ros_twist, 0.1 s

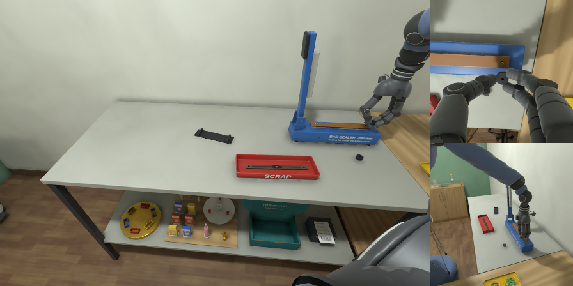R 477 -915 123, 0 1 -100, -51 -86 0, 13, tips 0 -20 176, 15 18 177, -15 13 178. Camera 131 -45 590, 69 -32 -65, -42 -91 0

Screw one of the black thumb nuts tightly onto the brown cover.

twist: {linear: {x: 0.016, y: 0.001, z: -0.008}, angular: {x: 0.00, y: 0.00, z: 0.00}}
gripper: {position: 0.000}
thumb: {thumb_x: 0.000, thumb_y: 0.000, thumb_z: 0.000}
index: {index_x: 0.000, index_y: 0.010, index_z: -0.002}
middle: {middle_x: 0.000, middle_y: 0.010, middle_z: -0.001}
